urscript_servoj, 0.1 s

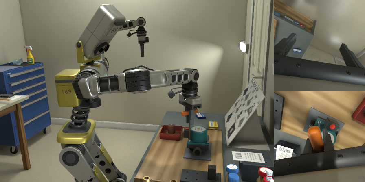R joints 105 40 -107 87 -78 84 -157, 503 -215 174, 0 0 -100, -36 93 0, 17. L joints 12 132 -1 93 132 -99 2, 310 448 404, 0 0 -100, 0 100 0, 110. Torso joints 400. Base. Camera 288 -1325 615, -1 97 -25, 100 0 -4
servoj([1.8278, 0.7030, -1.8600, 1.5111, -1.3695, 1.4634, -2.7447]) # right
rq_move(215) # right
servoj([0.2063, 2.3054, -0.0109, 1.6274, 2.3123, -1.7309, 0.0370]) # left
rq_move(0) # left
set_torso([0.400])
set_base([0.000, 0.000, 0.0000])

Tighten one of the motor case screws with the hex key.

servoj([1.8238, 0.7011, -1.8605, 1.5022, -1.3691, 1.4614, -2.7515]) # right
rq_move(255) # right
servoj([0.2040, 2.3064, -0.0092, 1.6257, 2.3131, -1.7313, 0.0367]) # left
